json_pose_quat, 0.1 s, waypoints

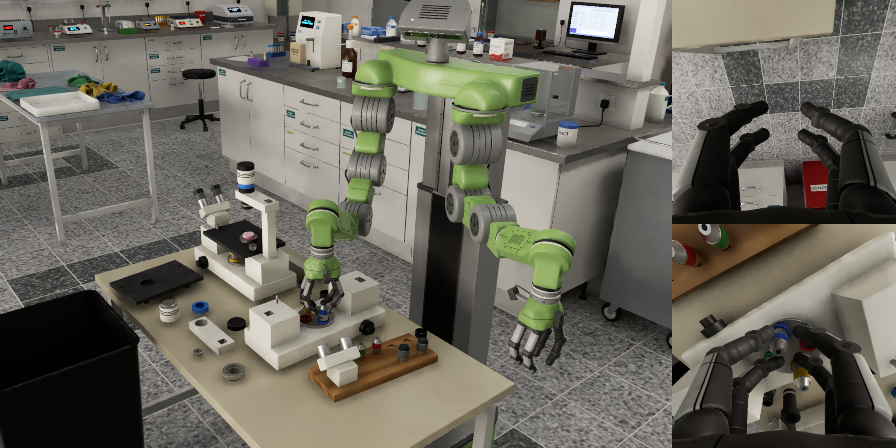R 473 63 112, 0 0 -100, 89 -46 1, 19, tips 19 -18 147, 18 18 147, -18 19 147, -18 -7 142. L 312 603 179, 0 0 -100, -99 10 0, 35, tips 18 25 147, 18 -25 147, -18 -25 147, -18 25 147. Base. Camera 1369 1241 976, -57 -72 -39, -79 62 2
{"right": {"position": [0.473, 0.063, 0.112], "rotation": [0.003, 0.854, 0.520, 0.000], "gripper": 0.019, "thumb": [0.019, -0.018, 0.147], "index": [0.018, 0.018, 0.147], "middle": [-0.018, 0.019, 0.147], "ring": [-0.018, -0.007, 0.142]}, "left": {"position": [0.312, 0.603, 0.179], "rotation": [0.002, -0.670, 0.743, -0.001], "gripper": 0.035, "thumb": [0.018, 0.025, 0.147], "index": [0.018, -0.025, 0.147], "middle": [-0.018, -0.025, 0.147], "ring": [-0.018, 0.025, 0.147]}, "base": [0.000, 0.000, 0.000]}

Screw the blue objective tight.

{"right": {"position": [0.471, 0.070, 0.125], "rotation": [-0.001, 0.853, 0.522, 0.001], "gripper": 0.018, "middle": [-0.018, 0.018, 0.147], "ring": [-0.018, -0.039, 0.152]}, "left": {"position": [0.313, 0.605, 0.177], "rotation": [-0.002, -0.674, 0.738, -0.002], "thumb": [0.018, 0.025, 0.146], "index": [0.018, -0.025, 0.146], "middle": [-0.018, -0.025, 0.146], "ring": [-0.018, 0.025, 0.146]}, "base": [0.000, 0.000, 0.001]}
